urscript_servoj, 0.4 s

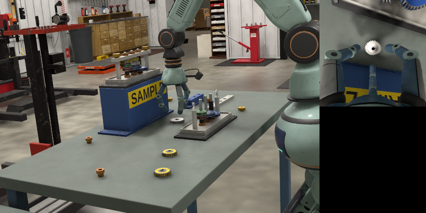R joints 20 24 115 6 33 -75, 398 -147 54, 1 0 -100, 63 78 1, 66, tips 0 -41 147, 36 20 146, -35 20 146. Torso joints 272. Base. Camera 262 1411 438, 12 -96 -23, -99 -11 -8
servoj([0.3431, 0.4219, 2.0138, 0.0976, 0.5714, -1.3162])
rq_move(137)
set_thumb([0.000, -0.041, 0.147])
set_index([0.036, 0.020, 0.146])
set_middle([-0.035, 0.020, 0.146])
set_torso([0.272])
set_base([0.000, 0.000, 0.0000])

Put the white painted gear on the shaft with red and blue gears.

servoj([0.3365, 0.4866, 2.0229, 0.1088, 0.4972, -1.3231])
rq_move(157)
set_thumb([0.000, -0.034, 0.146])
set_index([0.030, 0.018, 0.146])
set_middle([-0.030, 0.018, 0.146])
